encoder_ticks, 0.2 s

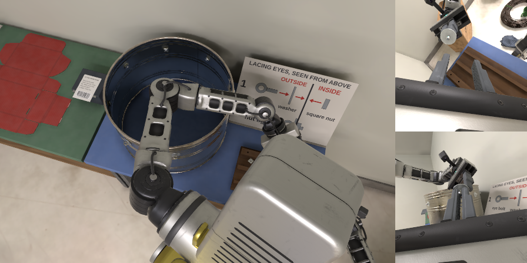R joints 35 42 -72 78 14 72 -139, 415 -85 216, 11 86 50, 99 -12 0, 6. L joints 71 40 -84 100 -66 48 -97, 420 -5 222, -9 -79 -61, -67 50 -54, 42. Torso joints 474. Base. Camera -7 46 1117, 32 25 -91, 64 -77 1
2441,2522,1230,2930,2206,2866,461,6,2857,2500,1095,3187,1300,2596,944,42,474,0,0,2048

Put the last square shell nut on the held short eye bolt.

2442,2523,1230,2933,2206,2865,461,0,2902,2532,1022,3206,1204,2647,949,42,473,0,0,2048
